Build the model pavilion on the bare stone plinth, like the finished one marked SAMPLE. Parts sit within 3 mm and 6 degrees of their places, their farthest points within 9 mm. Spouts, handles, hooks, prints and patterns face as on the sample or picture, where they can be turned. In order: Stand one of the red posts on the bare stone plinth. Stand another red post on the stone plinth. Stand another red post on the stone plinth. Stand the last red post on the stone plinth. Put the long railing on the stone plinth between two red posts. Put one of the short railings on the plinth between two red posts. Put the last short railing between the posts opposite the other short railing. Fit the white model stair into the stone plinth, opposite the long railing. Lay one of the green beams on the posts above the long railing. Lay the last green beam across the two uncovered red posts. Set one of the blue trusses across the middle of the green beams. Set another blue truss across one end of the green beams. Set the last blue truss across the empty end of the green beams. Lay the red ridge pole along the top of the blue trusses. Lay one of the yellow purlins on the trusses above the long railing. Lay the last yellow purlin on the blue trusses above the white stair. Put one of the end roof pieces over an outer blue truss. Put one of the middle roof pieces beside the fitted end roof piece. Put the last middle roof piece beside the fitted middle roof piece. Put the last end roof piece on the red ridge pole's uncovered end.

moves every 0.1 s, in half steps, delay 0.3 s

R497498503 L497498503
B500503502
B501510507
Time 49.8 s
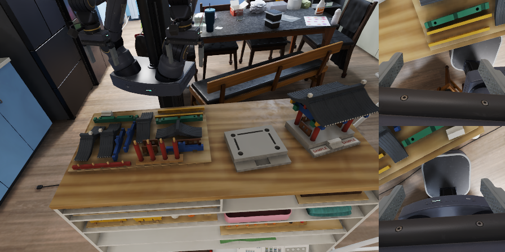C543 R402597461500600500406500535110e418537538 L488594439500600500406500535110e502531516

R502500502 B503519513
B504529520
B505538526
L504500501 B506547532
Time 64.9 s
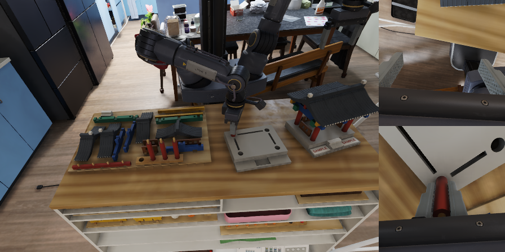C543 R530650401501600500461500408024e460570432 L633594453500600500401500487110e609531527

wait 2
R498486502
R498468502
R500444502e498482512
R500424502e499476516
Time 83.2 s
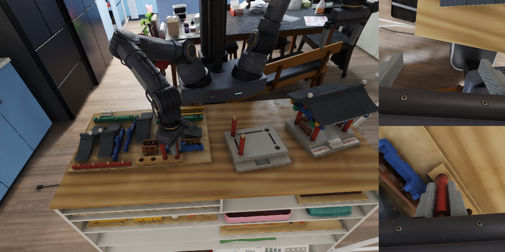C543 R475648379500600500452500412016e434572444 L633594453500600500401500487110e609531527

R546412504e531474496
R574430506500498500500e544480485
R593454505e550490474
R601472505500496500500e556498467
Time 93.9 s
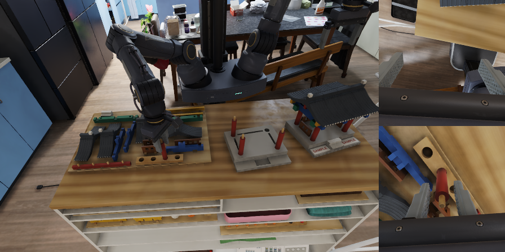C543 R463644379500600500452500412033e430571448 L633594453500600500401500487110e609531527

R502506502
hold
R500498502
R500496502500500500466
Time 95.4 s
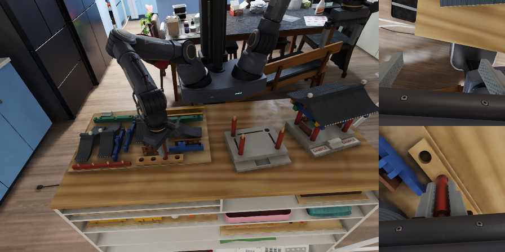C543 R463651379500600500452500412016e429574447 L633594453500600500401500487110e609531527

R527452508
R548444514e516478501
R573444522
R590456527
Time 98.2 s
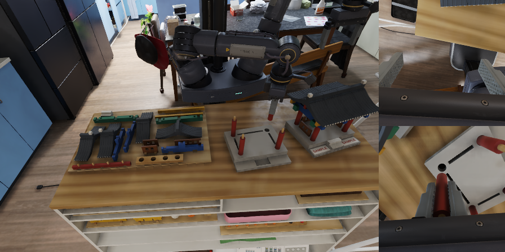C543 R566633406499600500461500408016e491570429 L633594453500600500401500487110e609531527

R498508502
hold
hold
hold
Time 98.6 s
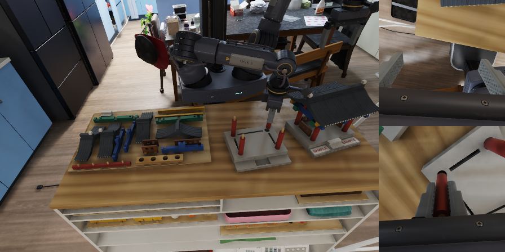C543 R566642406499600500461500408016e491572428 L633594453500600500401500487110e609531528

hold
hold
R495498503
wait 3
R498504502
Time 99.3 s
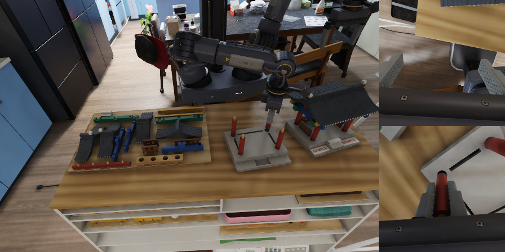C543 R565643406499600500461500408016e491573428 L633594453500600500401500487110e609531528

R498510502
R498512502
R498510502
R498510502
R498508502
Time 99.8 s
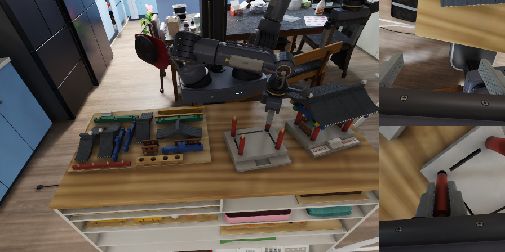C543 R565644406499600500461500408016e491573427 L633594453500600500401500487110e609531527

R498510502
R498514502
R498518502
R498520502
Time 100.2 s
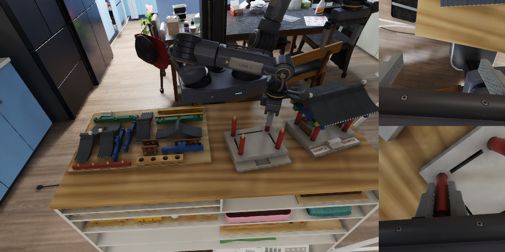C543 R565646406500600500461500408016e491574427 L633594453500600500401500487110e609531527

R498522502500498500500
R498520502e497516493
hold
hold
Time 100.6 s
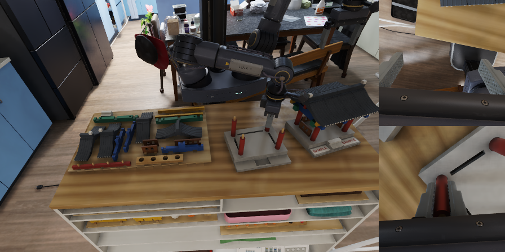C543 R565649406499600500461500408016e491575427 L633594453500600500401500487110e609531527

R498506502500500500510
R498502502500500500509
R498500502
hold
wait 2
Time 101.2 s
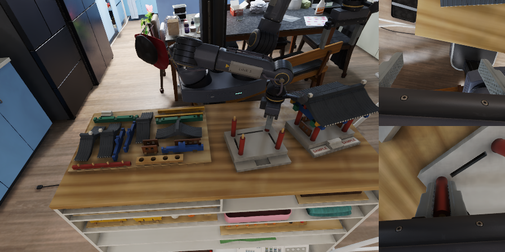C543 R565650406499600500461500408016e491576426 L633594453500600500401500487110e609531527

hold
hold
hold
R498484502
R498466502
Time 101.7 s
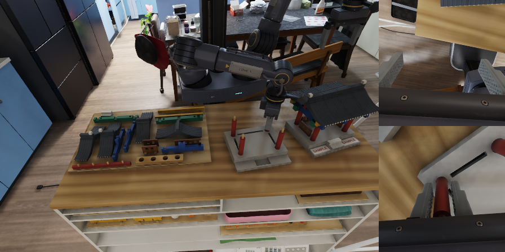C543 R565650406499600500461500408025e491576426 L633594453500600500401500487110e609531527

R498442502
R498426502
R500430502
R498446502e498484508
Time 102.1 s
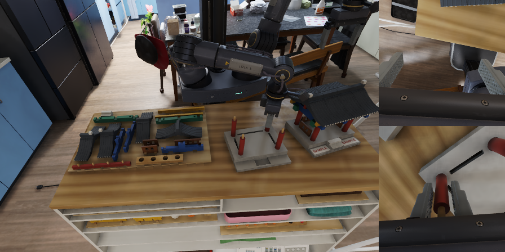C543 R565646406499600500461500408025e491574427 L633594453500600500401500487110e609531528

R493454503e497490505
R485450501500500500489
R464446496
R436450493500498500500
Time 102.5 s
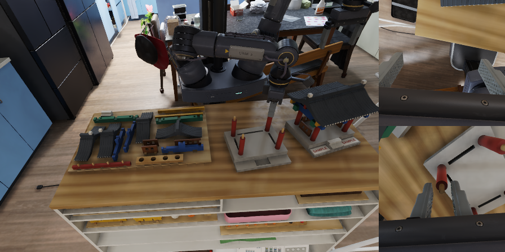C543 R565632406500600500461500408025e491569430 L633594453500600500401500487110e609531528

R408474489500490500500
R395498486500484500500e408492509
R389512485500480500500e404500510
R391516485500480500500e409500515
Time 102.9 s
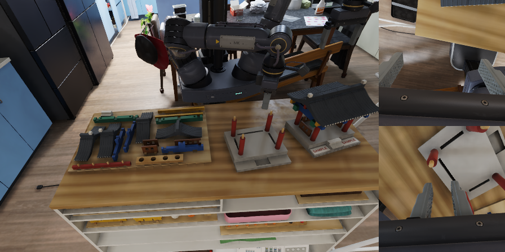C543 R556622404500600500463500407023e484564432 L633594453500600500401500487110e609531527

R392518487500480500500e415498523
R390518487500478500500e417500527
R390516487500478500500e420504528
R391516485500480500500
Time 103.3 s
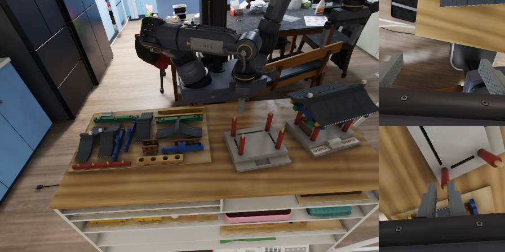C543 R532625401500600500476500403014e464562435 L633594453500600500401500487110e609531527

R393518485500480500500
R395522486502480502500
R402532488500484502500e445516529
R416542490500492500500
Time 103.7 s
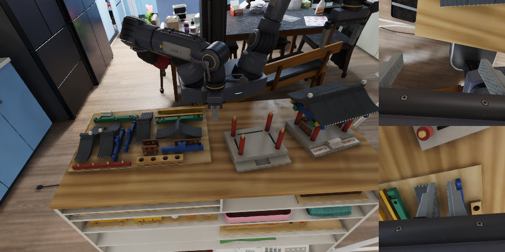C543 R509629398501600500492500400014e447562442 L633594453500600500401500487110e609531527

R442548494
R470544498
R488532499
R496518501
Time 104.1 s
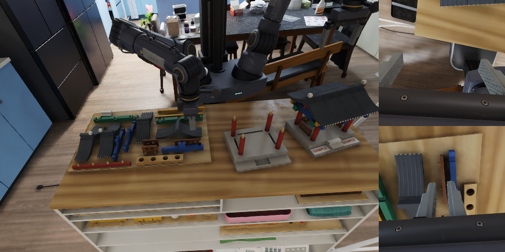C543 R489636395500600500501500400014e435565449 L633594453500600500401500487110e609531527

R500508502
hold
hold
hold
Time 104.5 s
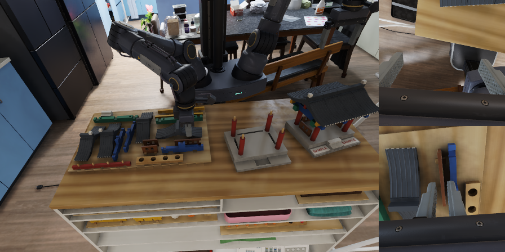C543 R487643395500600500501500400014e433568449 L633594453500600500401500487110e609531527

hold
hold
R502498502
hold
R502500502
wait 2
R500512502
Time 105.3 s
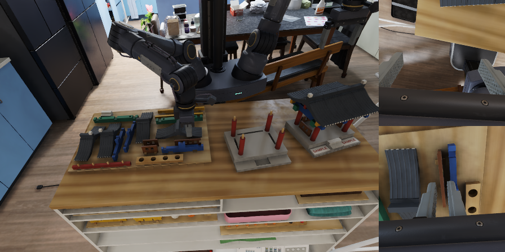C543 R487643395500600500501500400014e433568448 L633594453500600500401500487110e609531527

R500528502
R500540502e495524487
R500542502
R500532502
R500520502
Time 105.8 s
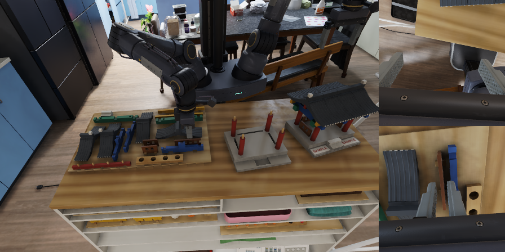C543 R487646395500600500501500400014e433569448 L633594453500600500401500487110e609531527

R500508502
hold
hold
R500498502500498500485
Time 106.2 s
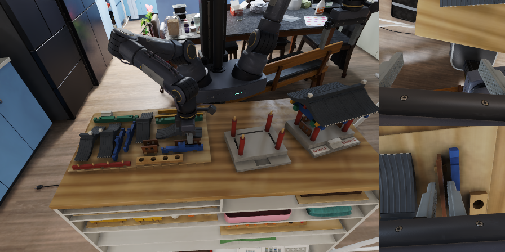C543 R487653395500600500501500400014e432573446 L633594453500600500401500487110e609531527

hold
hold
hold
hold
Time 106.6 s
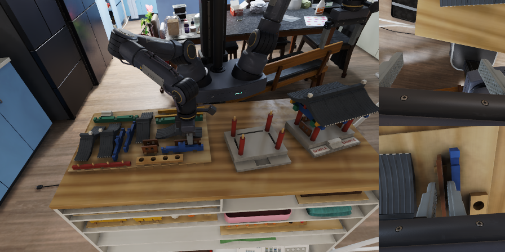C543 R487653395500600500502500400014e432573445 L633594453500600500401500487110e609531527

hold
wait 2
R500486502
R500472502
R500450502
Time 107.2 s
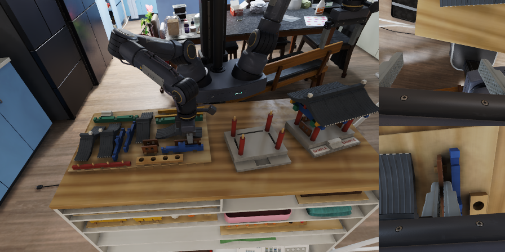C543 R487653395500600500502500400005e432573445 L633594453500600500401500487110e609531527

R502428502
R512410502e511468515
R525406505e519470508
R549414508e531472496
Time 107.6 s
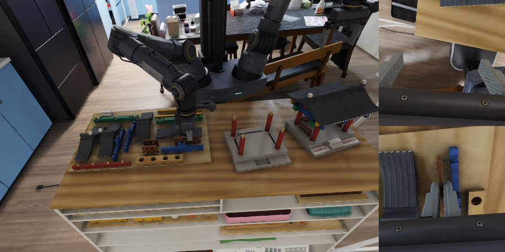C543 R487648395500600500502500400005e432570447 L633594453500600500401500487110e609531527

R573430513500498500500e544478485
R588448517500496500500e551488472
R595462516500494500500
R597470516500494500500
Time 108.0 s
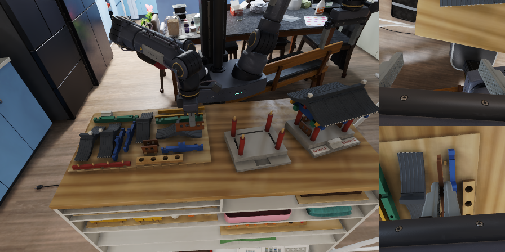C543 R495627396500600500502500400005e439562448 L633594453500600500401500487110e609531527

R601472517500494500500
R601470517500492500500e573502466
R597470516498492500500e574506469
R601472517498494500500e580506472
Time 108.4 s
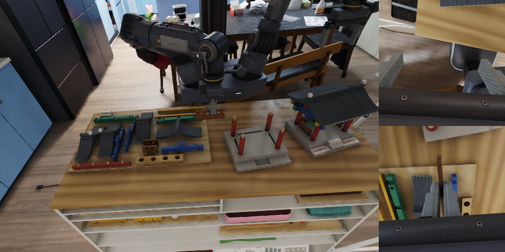C543 R516619399500600500506500400005e452560441 L633594453500600500401500487110e609531527

R597482516500494500500
R587506514
R571536513
R541568509
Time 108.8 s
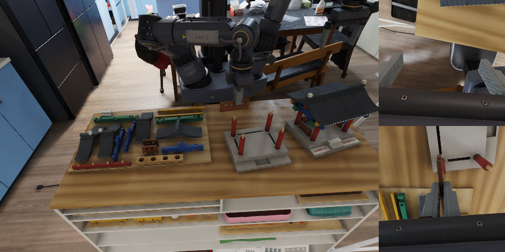C543 R534614401499600500511500401005e465561436 L633594453500600500401500487110e609531527

R518590504e505538477
R503598503e495542474
R500590502e494540478
R498570502
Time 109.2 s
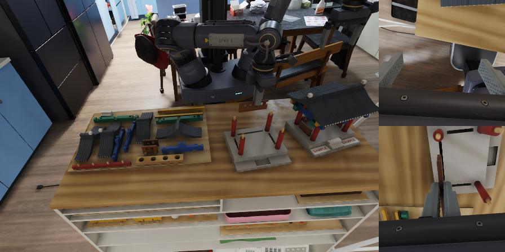C543 R550621404499600500513500401005e477565432 L633594453500600500401500487110e609531527

R497550503
R498530502
R498518502
hold
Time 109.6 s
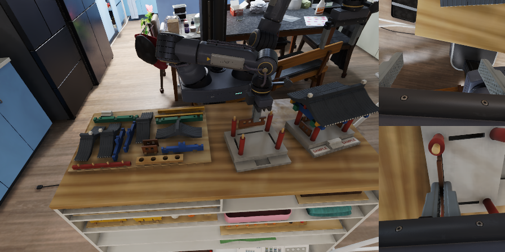C543 R551640404499600500513500401005e477573427 L633594453500600500401500487110e609531527

hold
hold
hold
hold
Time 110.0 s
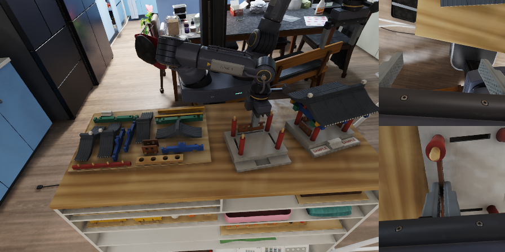C543 R550645404499600500513500401005e477574426 L633594453500600500401500487110e609531528

R498498502
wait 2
R498502502499500494500
R496506501498498489500
R496508501500498492500
R498508502
R500508502
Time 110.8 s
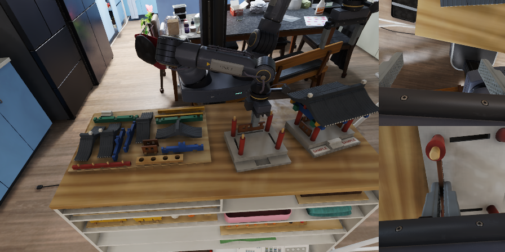C543 R550645404501600500513500401005e476574426 L633594453500600500401500487110e609531527

R500506502
R496504501
R494502501
R496502501
